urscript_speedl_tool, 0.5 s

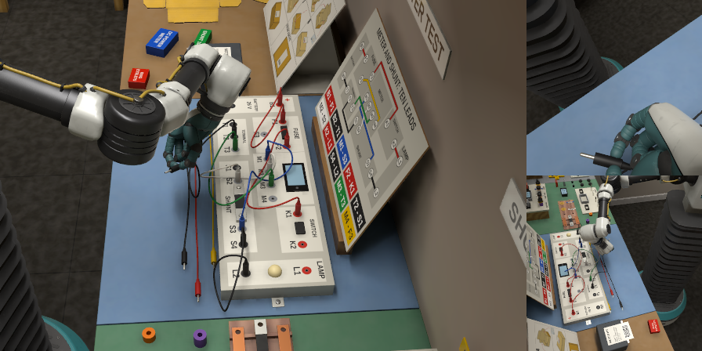R -140 1010 1053, -12 68 -73, -64 51 58, 1, tips 16 35 106, 20 56 108, 6 45 63, -10 43 56, -22 42 51. Base. Camera 1131, 2 69 72, 100 -3 0

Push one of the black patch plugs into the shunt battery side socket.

speedl(in_tool([-0.051, -0.003, -0.086, -0.01, -0.11, 0.69]), a=5)
rq_move(255)
set_thumb([0.000, 0.000, 0.000])
set_index([0.000, 0.000, 0.000])
set_middle([0.000, 0.000, 0.000])
set_ring([0.000, 0.000, 0.000])
set_little([0.000, 0.000, 0.000])
set_base([0.000, 0.000, 0.000])
